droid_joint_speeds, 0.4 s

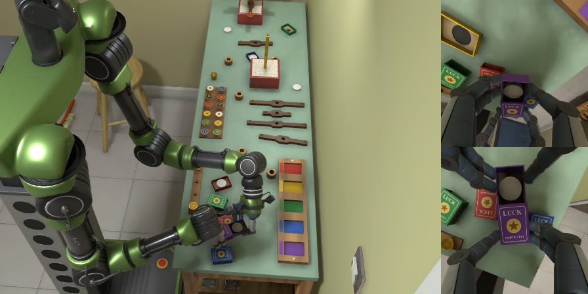R joints -19 -8 116 42 -97 86, 405 -25 825, 23 12 -97, 45 -89 0, 43, tips 0 -30 145, 12 30 147, -12 30 146. L joints -16 10 96 38 -87 140, 486 14 828, -23 -10 -97, 42 -91 -1, 38, tips 0 28 145, 12 -28 147, -12 -28 147. Torso joints 610. Base. Camera 477 -828 2259, -5 63 -77, 100 7 0

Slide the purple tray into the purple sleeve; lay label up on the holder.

[-0.02, 0.04, -0.02, -0.01, -0.03, 0.11, 0.77, 0.000, 0.000, 0.000, 0.000, 0.000, 0.000, 0.000, 0.000, 0.000, -0.04, -0.06, 0.07, -0.01, 0.01, 0.04, 0.81, 0.000, 0.000, 0.000, 0.000, 0.000, 0.000, 0.000, 0.000, 0.000, 0.000, 0.000, 0.000, 0.000]
